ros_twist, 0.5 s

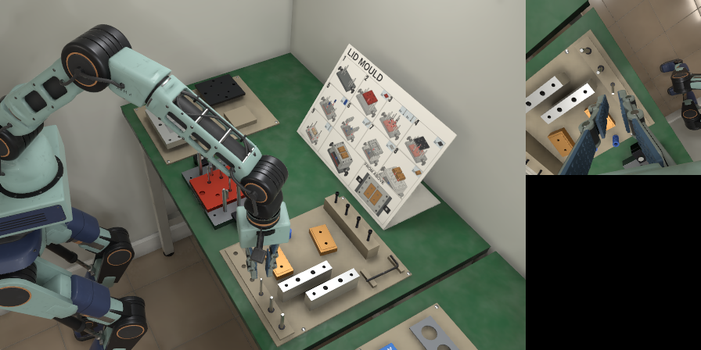R 473 -384 109, -1 1 -100, -99 16 1, 20. Base. Camera 267 -964 1059, 23 64 -73, 95 -32 1

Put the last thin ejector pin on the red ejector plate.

twist: {linear: {x: 0.000, y: -0.003, z: -0.012}, angular: {x: 0.00, y: 0.00, z: 0.00}}
gripper: {position: 0.020}
cmd_vel: {linear: {x: 0.000, y: 0.000}, angular: {z: 0.000}}
